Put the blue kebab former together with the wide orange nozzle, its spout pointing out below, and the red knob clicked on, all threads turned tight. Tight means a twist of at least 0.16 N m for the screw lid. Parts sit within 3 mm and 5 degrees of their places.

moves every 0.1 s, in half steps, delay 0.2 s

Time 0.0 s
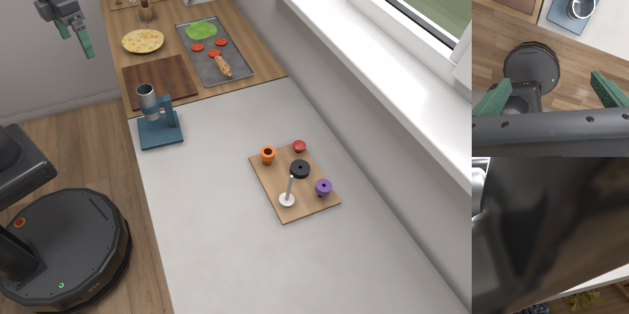C552 R401614426500600500572500430110e311546408

hold
B501497498
B502490493
R502500499 B504479485
B506468478
B507459472
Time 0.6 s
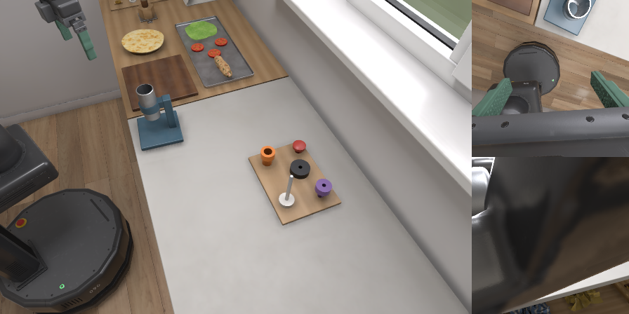C552 R403614424500600500571500429110e312546407

B509451466
B510445461
B510440458
B510436456
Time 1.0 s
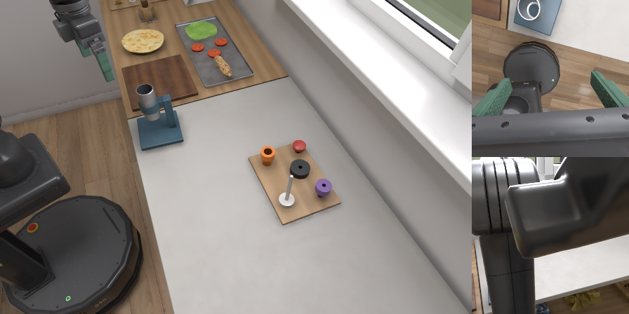C552 R421614402500600500564500423110e327546396

B511434454
B511434453
B510435455
B510439458
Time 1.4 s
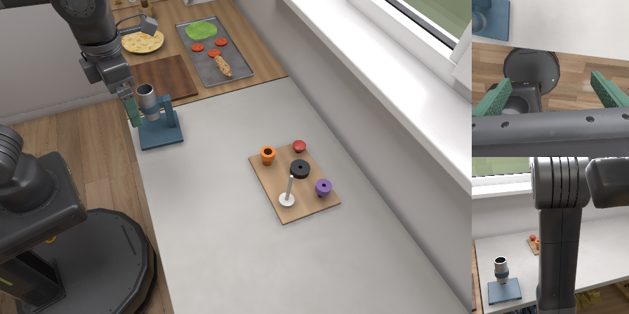C552 R444614368500600500553500415110e349546375

B510444461
B509451465
B507459471
B506468478
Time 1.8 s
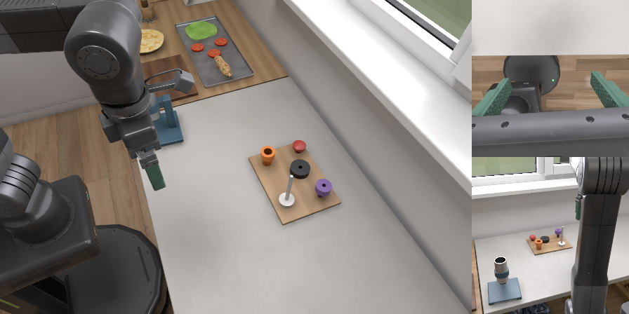C552 R461614334500600500542500409110e368546352

B504478484
B502488491
hold
hold
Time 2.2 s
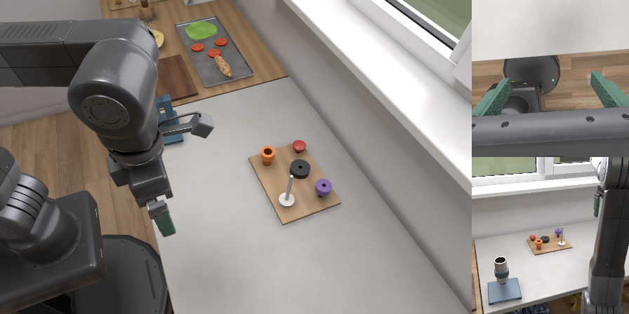C552 R467614317500600500536500407110e377546339

hold
hold
hold
hold
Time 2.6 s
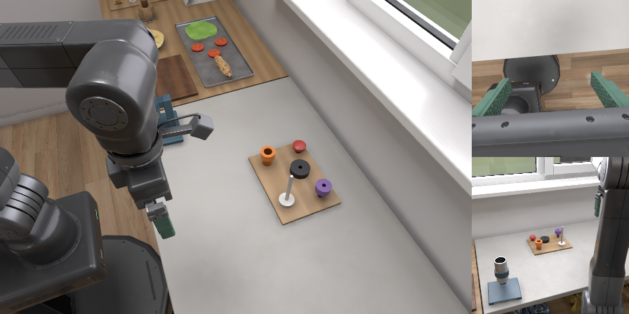C552 R467614316500600500536500407110e378546338

R510504518500500500460
R523510538500498500460
R537518557500498500460
R547522570500498500460
R554524580500498500480
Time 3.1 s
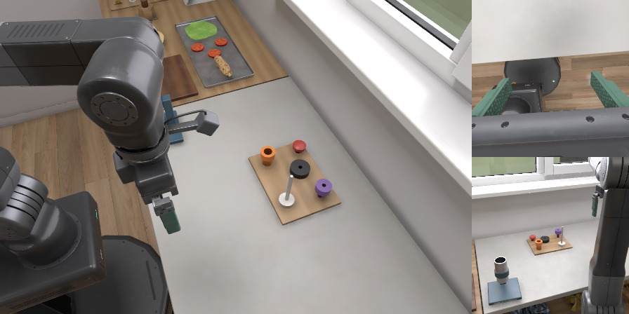C552 R469615320500600500536500407108e379546338

R556526583
R555526585502498499500
R553528583
R555530582502498499500
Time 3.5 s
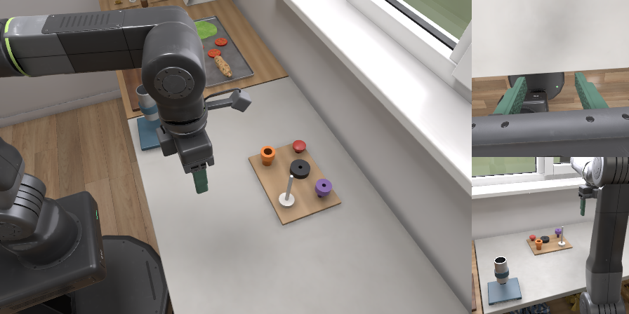C552 R481620337499600499537500407066e390547341

R555532582
R554536580502498499500
R552540579
R551542577500498500500
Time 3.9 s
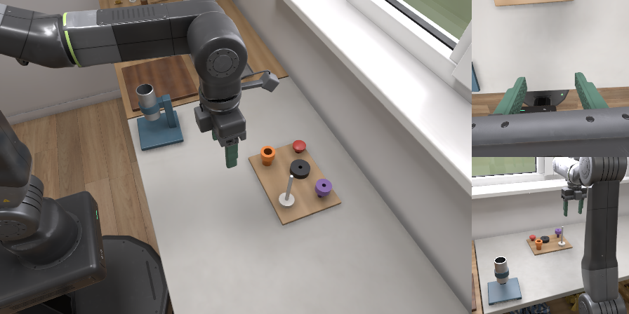C552 R493627355500600500539500408066e403551347

R550546576500496500500
R549550574
R546556571502498499500
R542562566502496499500
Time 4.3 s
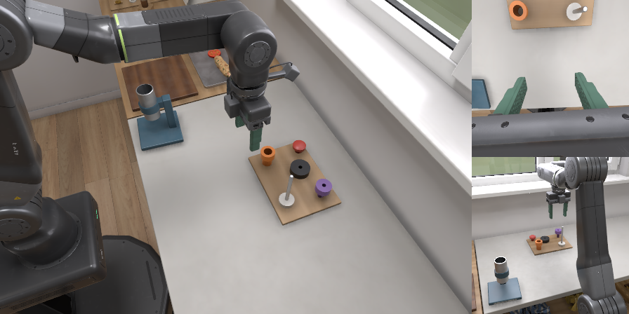C552 R505636372499600499540500409066e417557355

R540568561
R536576553502498499500
R530582545502496499500
R522586533
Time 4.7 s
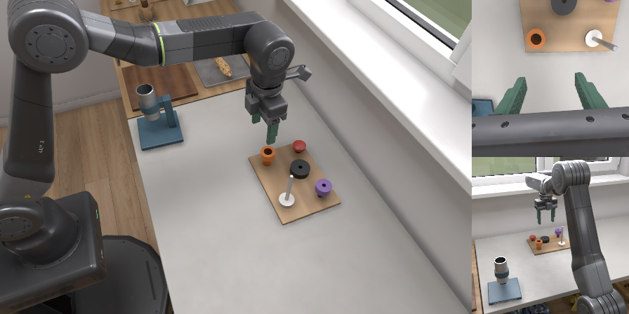C552 R515650387499600500542500409066e429566364

R515582524500496497500
R507566512
R501544504
R499520498
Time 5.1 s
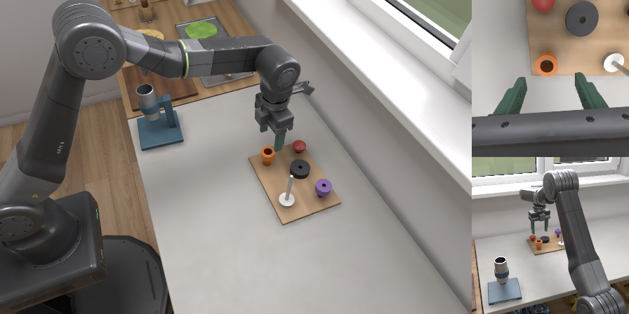C552 R521669395500600500545500411066e438575371

hold
R499498498
hold
hold
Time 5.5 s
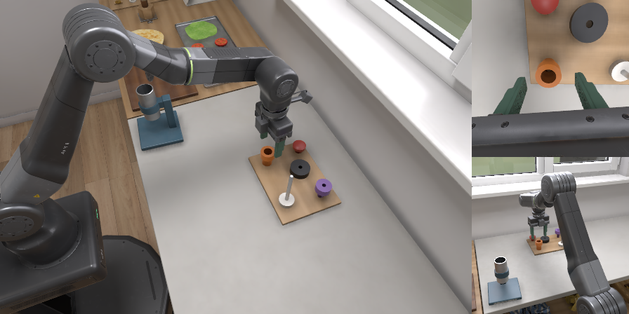C552 R521675395500600500545500411066e440577372

hold
hold
R497496497
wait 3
R496512501
R491524502
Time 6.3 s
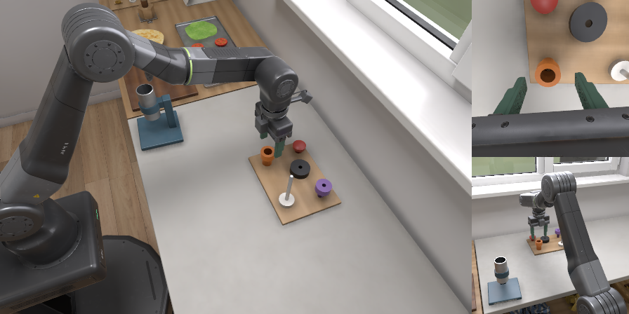C552 R521675395500600500545500411066e440576372

R491532502
R493534501
R494528499
R497518500
